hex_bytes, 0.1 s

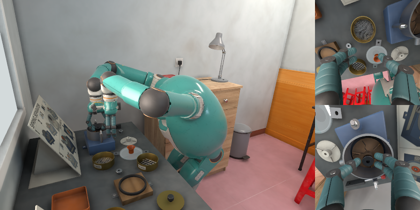R -308 462 957, 0 100 0, -98 0 -22, 31, tips 0 -24 145, 12 24 146, -12 24 146. L -195 405 806, 1 100 0, -12 0 99, 50, tips 0 34 145, 12 -33 146, -12 -33 147. Base. Camera 1348, 1 33 95, 100 -2 0

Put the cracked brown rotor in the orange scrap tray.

805803806802801AB0C118008008008008008008008008008008008008008008009A9800800800800800800800800800800800800
